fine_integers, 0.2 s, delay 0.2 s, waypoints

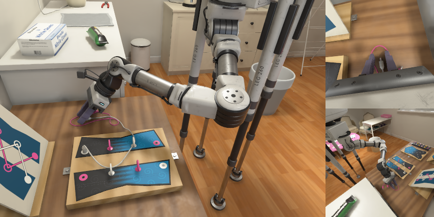R 725 -223 18, 56 -33 -76, -50 -87 0, 30. Base. Camera 1027 369 505, -64 -50 -58, -65 76 6
72522,-22303,1767,26954,-7199,9923,2956,0,0,0

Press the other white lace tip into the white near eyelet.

71319,-20901,1771,27057,-7372,9781,2956,-34,34,9
